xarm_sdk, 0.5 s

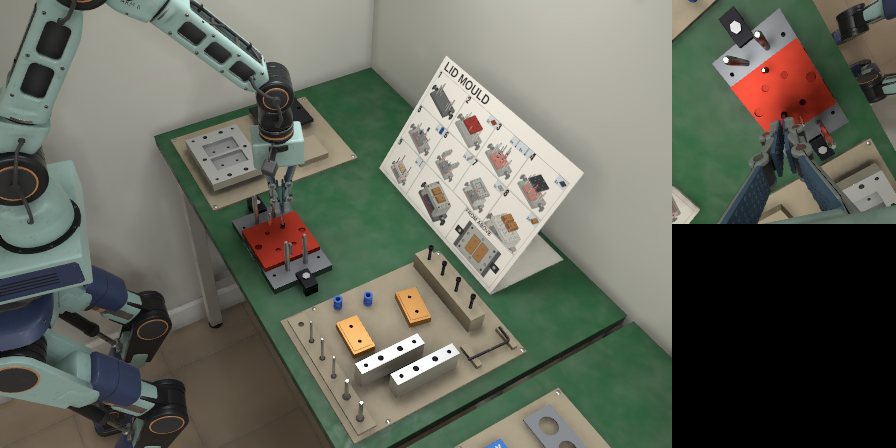R 480 -27 96, 0 -1 -100, -99 16 0, 3. Base. Camera 267 -964 1059, 23 64 -73, 95 -32 1
arm.set_servo_cartesian([480.4, -26.8, 96.0, -180.0, -0.3, -99.4])
arm.set_gripper_position(21)
base.move(0.0, 0.0, 0.0)

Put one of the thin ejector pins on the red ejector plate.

arm.set_servo_cartesian([479.6, -27.6, 87.7, -180.0, -0.3, -99.4])
arm.set_gripper_position(0)
